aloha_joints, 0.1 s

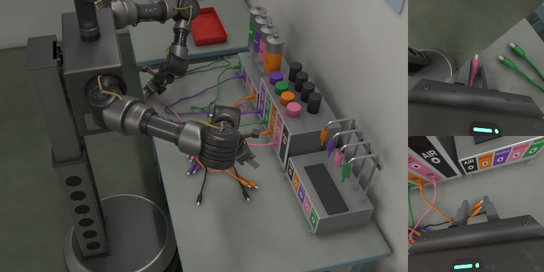R joints 98 47 -119 125 -56 -42 -21, 536 -301 159, 58 0 -82, 0 -100 0, 34. L joints 82 19 -139 124 -71 -6 143, 241 328 18, -37 44 -82, 77 64 0, 25. Torso joints 786. Base. Camera 110 -1380 1420, 16 69 -70, 97 -23 -1
[1.436, 0.328, -2.434, 2.165, -1.236, -0.103, 2.498, 0.23, 1.713, 0.825, -2.075, 2.174, -0.979, -0.727, -0.361, 0.31, 0.786, 0.000, 0.000, 0.000]

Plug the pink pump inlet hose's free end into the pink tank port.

[1.436, 0.329, -2.434, 2.164, -1.236, -0.103, 2.497, 0.00, 1.713, 0.825, -2.075, 2.174, -0.979, -0.727, -0.360, 0.31, 0.786, 0.000, 0.000, 0.000]
